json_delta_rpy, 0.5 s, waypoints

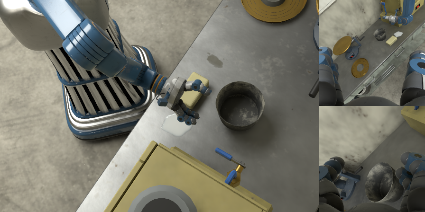R 399 -563 221, 76 -64 -16, -48 -38 -79, 85, tips 0 -55 116, 15 53 117, -15 53 117. L 335 82 586, 29 -87 -39, -92 -14 -37, 115, tips 0 72 116, 15 -71 117, -15 -71 117. Camera 341 -1036 1465, -4 37 -93, 97 -20 -12

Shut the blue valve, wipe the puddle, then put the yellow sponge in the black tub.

{"right": {"position": {"x": -11.2, "y": 34.4, "z": -31.6}, "rotation": {"roll": -14.1, "pitch": 11.6, "yaw": 26.8}, "grip": 0.73, "thumb": {"thumb_x": 0.0, "thumb_y": 0.1, "thumb_z": -0.5}, "index": {"index_x": 0.0, "index_y": 0.4, "index_z": -0.2}, "middle": {"middle_x": 0.0, "middle_y": 0.0, "middle_z": 0.1}}, "left": {"position": {"x": -0.3, "y": -0.1, "z": 0.1}}}
